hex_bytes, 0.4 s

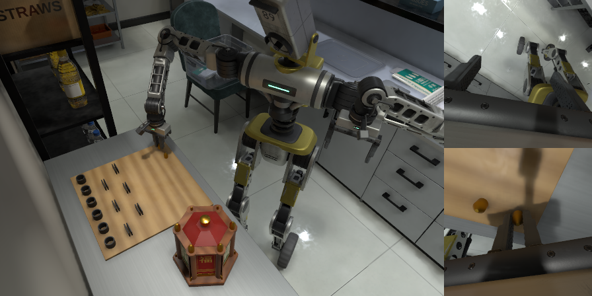R -247 973 1037, 1 100 0, -89 1 45, 17. L 391 656 689, 0 100 0, -88 0 48, 110. Base. Camera 1010, 2 69 72, 100 -3 0

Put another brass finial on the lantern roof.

998622501800800800FFF800800800800800800000800800800
